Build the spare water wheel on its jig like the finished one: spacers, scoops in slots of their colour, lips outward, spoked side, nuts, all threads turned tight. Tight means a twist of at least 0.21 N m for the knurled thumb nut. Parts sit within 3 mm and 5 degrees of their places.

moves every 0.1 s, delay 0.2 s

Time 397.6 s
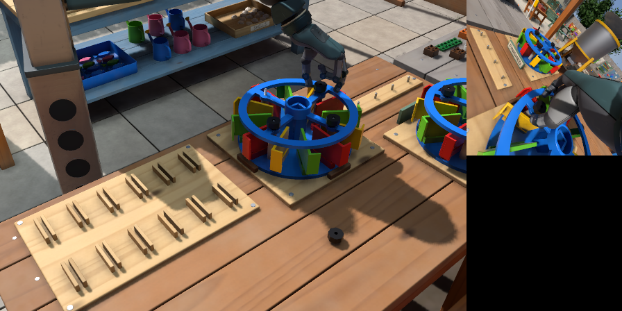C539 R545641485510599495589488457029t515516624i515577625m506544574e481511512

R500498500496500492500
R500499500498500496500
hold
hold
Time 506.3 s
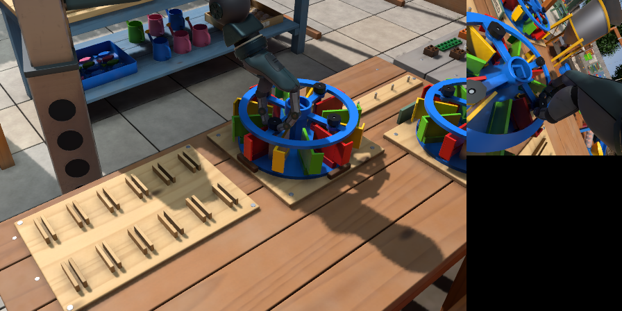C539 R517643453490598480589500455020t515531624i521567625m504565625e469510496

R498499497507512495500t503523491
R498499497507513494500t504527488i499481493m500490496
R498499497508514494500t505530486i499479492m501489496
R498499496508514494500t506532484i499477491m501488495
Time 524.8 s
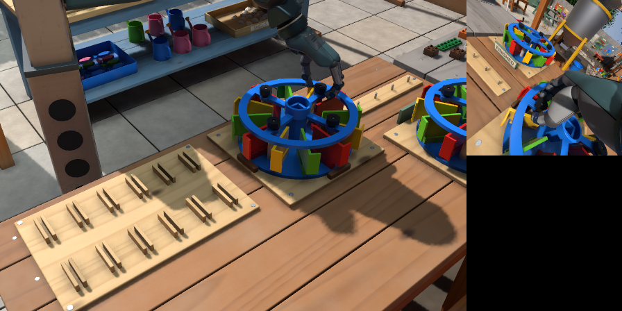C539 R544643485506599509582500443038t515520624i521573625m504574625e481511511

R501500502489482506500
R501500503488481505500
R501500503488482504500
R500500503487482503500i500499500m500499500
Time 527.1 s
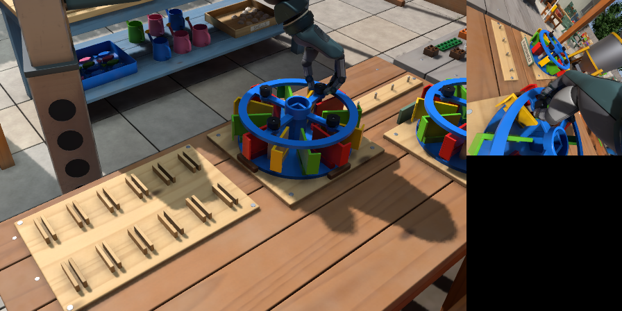C539 R544643486497600492594500467018t514529624i522561625m504562625e481511512

R499499497508513496500t506536483
R499499497508513496500i493476489
R499499497508514495500
R500499498508514494500t507535484i491476488
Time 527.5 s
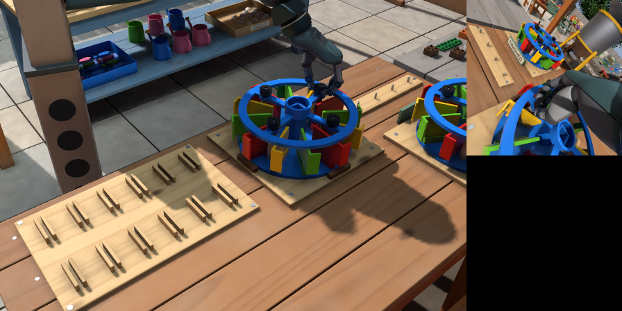C539 R544643485502600503587500451015t514530623i528560625m504561624e481511511

R500499498508513494500
R499499497507513493500t510534484i492475487
R498500497507514493500
R498500497506511494500t514534484m501487495
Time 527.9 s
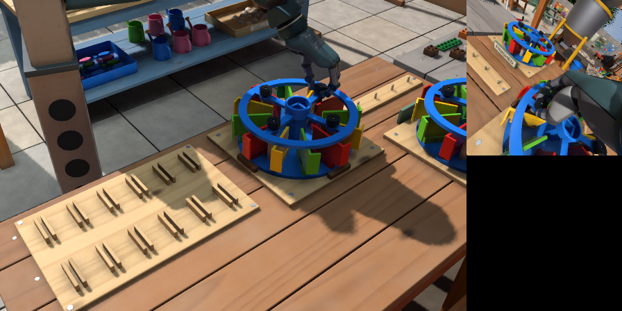C539 R544643485513598514575500434015t510531623i526560625m504562624e481512510

R498500496
hold
Rt517534484
R500500499500500500500
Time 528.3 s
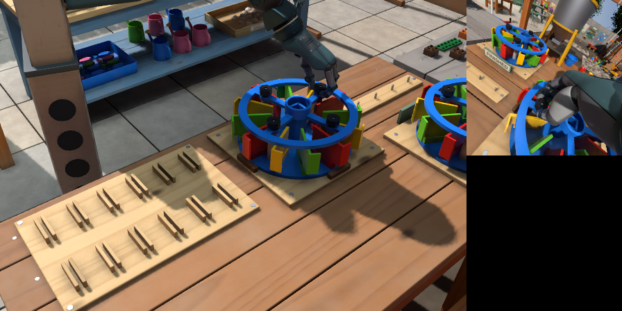C539 R544643485519597518569500428015t509531623i524561625m504562624e481512510

hold
Rt517535483i495473486
hold
R499500498t518535483
R500500500500500500500
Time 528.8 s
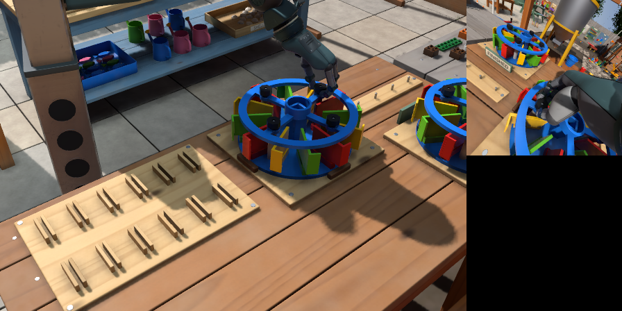C539 R544643485518597517570500429015t510531623i525561625m504562624e481512510

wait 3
Rt512524491i496480491m501490497
Rt503506499i499496499m500498500
Rt500499500i500502500m500501500
Rt500497500i499504500m500504500
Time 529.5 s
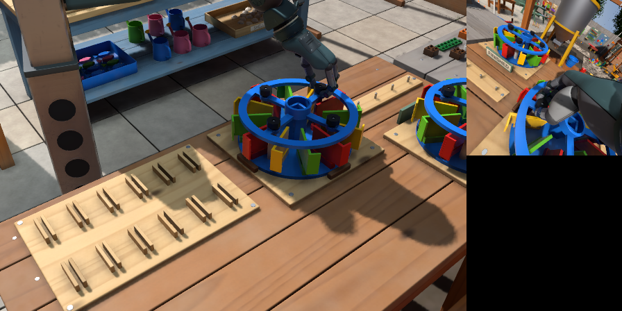C539 R544643485518597517571500429016t513531623i525560625m504563624e481512510

Rt501494500i500508500m500507500
Rt503490500i498513499m501512500
Ri497511500
Rt502495501i497505500m500503501
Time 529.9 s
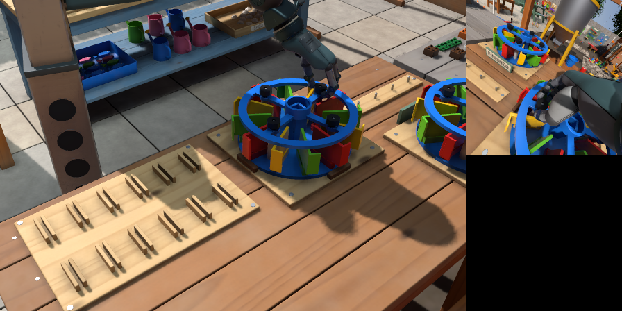C539 R544643486518597517570500429026t512526624i525566625m503568625e481512510

R499495499501501500500t501499501
R498481498501502499500i499499500
R495467499500500500500i499499500m500499500
R486459504497496502500
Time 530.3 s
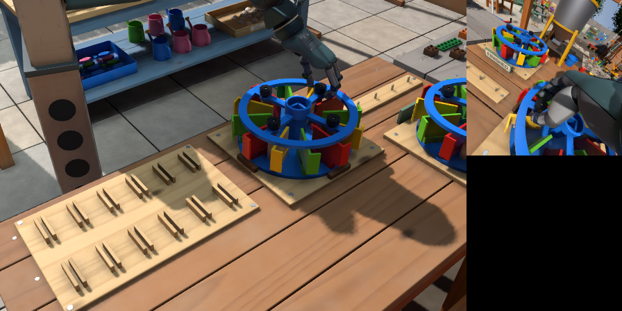C539 R544641485518597518569500428039t515519624i522574625m504574626e481511510

R477458511495492504500t500492500i499508500m500508500
R468464517493488506500t500485500i500516500m500516500
R463471520491485507500
R461475521491485508500
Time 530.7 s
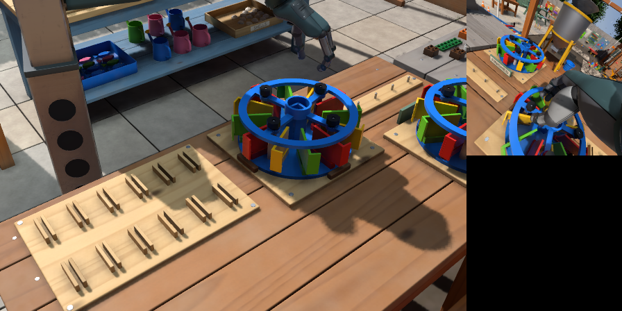C539 R534623489513598512576499435052t515514625i521580626m504580626e465495518

R463478520492486507500
R471483516494488506500
R481488511496492504500
R492495505498496502500
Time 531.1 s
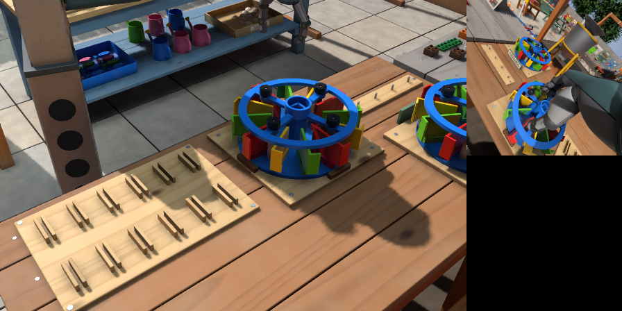C539 R519613496502600502588499452069t515505625i521589625m504589625e450486526

R498499501
hold
hold
hold
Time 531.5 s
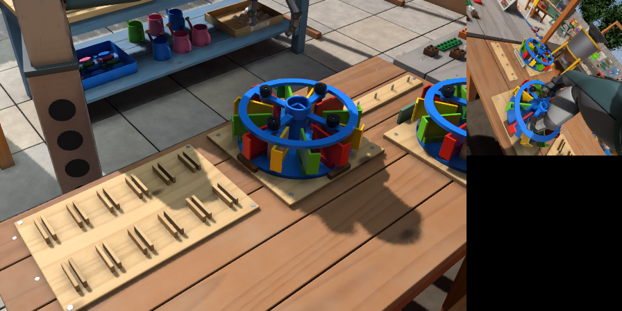C539 R516612497501600500589499455069t515505625i521589625m504589625e447485528

hold
hold
hold
hold
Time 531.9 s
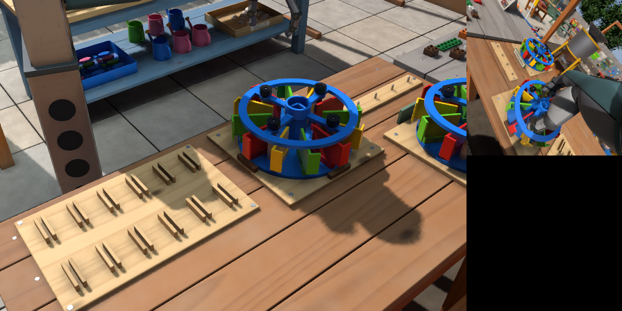C539 R516612497500600500589500455069t515505625i521589625m504589625e447485527

hold
hold
hold
hold
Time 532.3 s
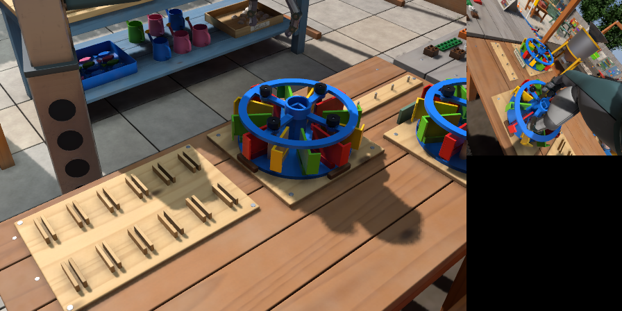C539 R516612497500600500589500455069t515505625i521589625m504589625e447485527

done
